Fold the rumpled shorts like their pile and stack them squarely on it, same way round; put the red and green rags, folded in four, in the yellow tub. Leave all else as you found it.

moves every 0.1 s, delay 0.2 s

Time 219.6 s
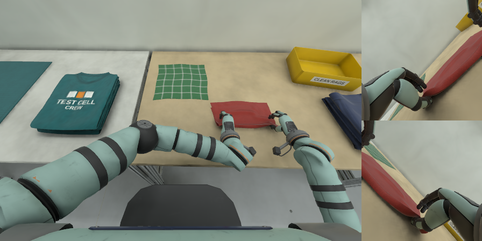C558 R599629329499582557500443582021t513523604i518555605m504556605e602612212 L547629329500582557500557418020t513477604i518444605m504445605e474589291 E500552

R499498497t500494500i500506500m500506500 L499498496t500506500i500494500m500494500
R499498494t500492500i500508500m500507500 L499498493t500508500i500492500m500492500
R499498492499500500500 L499498490
R499498490 L499498488499500500500
R499498489499500500500t500496500 L499498487
R499498489 L499498488499500500500t500503500
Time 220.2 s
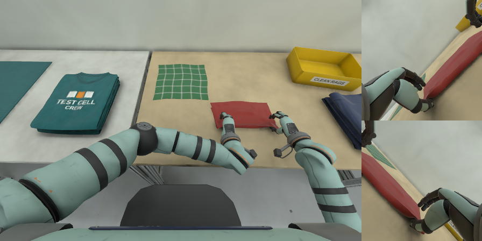C558 R599629326499582557500443582033t513517604i518563605m504563605e603611209 L547629325500582557500557418034t513483604i518437605m504437605e474591290 E500552

R499497489499500500500t500496501 L499498490498500500500
R500496490498500500500 L499497492498499500500
R500494492496499499500 L497494496496499500500t500500501
R500490493494498499500 L494490499493500500500t500499500e494495508
R501483494492497500500t500501500 L487484501491500500500t500499500e487489515
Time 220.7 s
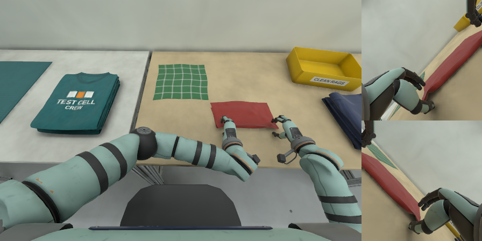C558 R600628321500585553499447585038t512513605i518563605m504563605e604608205 L546627321499585553500553415037t513486604i518436605m504437605e473593289 E500552

R502477495491496500500t500502500 L480478502489500500500e482485519
R503474496490496499500 L475474502489500500500e478486519
R503474497490496499500 L473474501489500500500e476494513
R503477498491496499500e526471512 L472477502490499500500e475501508
R505480499492495499500e523471512 L470480504491499500500e476503505
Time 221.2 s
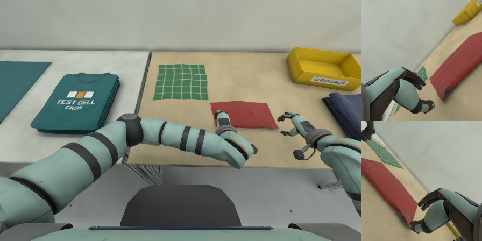C558 R601617318497593537493463592036t512515605i518563605m504563605e619595209 L536617321500594535499535406036t513485604i518436605m504437605e462588297 E500552

R507482500493494499500 L468483506492500501500e474503505
R508484501493494499500 L466484508492500501500e472501504
R509484501493494499500 L463485511492499500500e469498504
R510485501494495499500 L460486513493499500500e466495504
R509488501494495499500 L461488514493500501500
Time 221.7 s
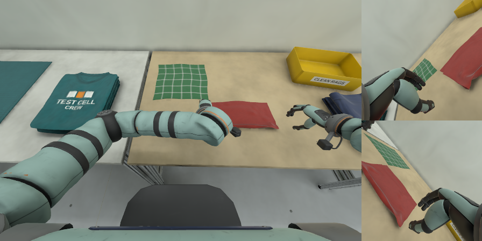C558 R606608318496597523482476596036t512515605i518563605m504563605e630578215 L518608325500598519500519402036t513485604i518436605m504437605e445588300 E500552

R508489502494495499500 L465489513494500501500
R507491502496497499500 L472492510495499500500
R505494501498498499500 L480495507497499500500
R503496500 L489497503
hold
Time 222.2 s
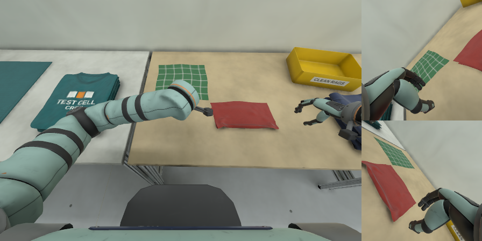C558 R610604319496599514475485596036t513515605i518563605m504563605e634568219 L502603331500600509500509400036t513485604i518436605m504437605e430586301 E500552

R499498499500500500500
hold
L499498499 B501501500
B507501500
R498498499 B515500500
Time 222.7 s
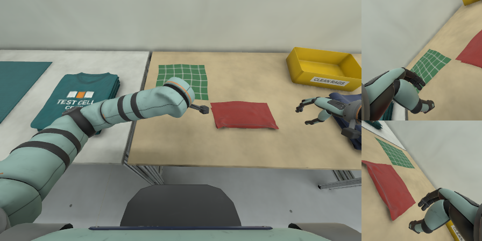C557 R611604319496599514475485596036t513515605i518563605m504563605e633568220 L501603331500600509500509400036t513485604i518436605m504437605e429586301 E500552

L499500502499500500500 B516500500
B509500500
hold
hold
hold
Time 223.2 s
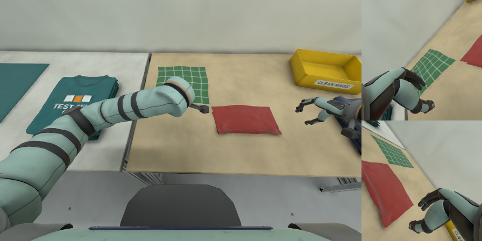C558 R611604318496599513475486596036t513515605i518563605m504563605e634568217 L501604330500600508500508400036t513485604i518436605m504437605e430585298 E500552

hold
hold
hold
hold
hold
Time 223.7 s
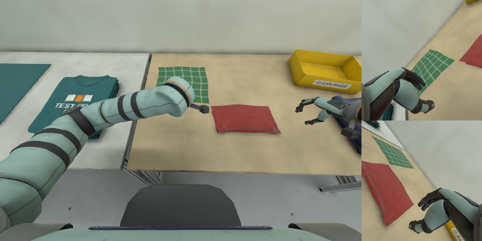C558 R611604319496599514475486596036t513515605i518563605m504563605e634568219 L501603331500600508500508400036t513485604i518436605m504437605e430585301 E500552

hold
R492498502t500498499i500502500m500503500 L497498503t500502500i500498500m500498500
R484498509499501500500 L494499509
R475498515499502500500 L492500515m500498500
R468498518499503499500t500499500 L490500519
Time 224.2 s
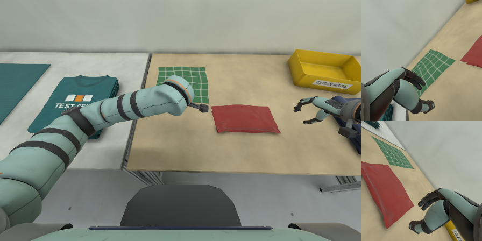C557 R607604321496599513475486596039t512514604i518565605m504565605e634567223 L500603333500600509500509400038t513486604i518435605m504435605e428585301 E500552

R462498520499503499500e500499538 L488499521499500500500
R459498522499503500500e496508544 L487499523
R459499524499503500500e492515547 L488500523
R460499525499504500500e487520548 L488501523500500499500
R461499525499504500500e482522548 L488501523
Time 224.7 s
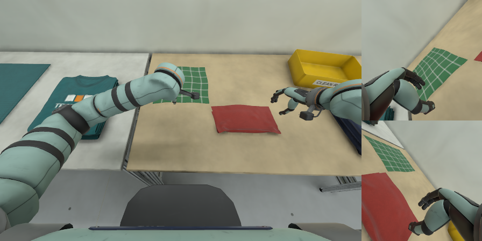C558 R588604333498599510481489598041t512513604i518565605m504566605e634568244 L494604345499600507500507400040t513487604i518435605m504434605e425583301 E500552

R461499524498503500500e479521546 L488501522500500500500
R462499524498503500500e476519544 L488502521
R464499525499503500500 L488501521500500499500
R466500525499503500500 L489502521
R467500525499503500500 L489502521500500500500
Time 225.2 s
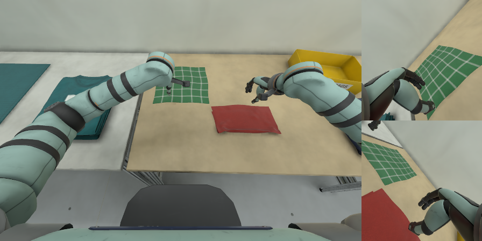C558 R567605347499600507488493599041t512513604i518565605m504566605e622578269 L488606358500600506500506400040t513487604i518435605m504434605e422580301 E500552

R468501525499503500500 L490502520499500500500
R468503526499503500500 L490503520
R467505527500502500500 L489505519500500500500
R467507528500502500500 L488507519499500500500
R468509529500502500500 L488509519
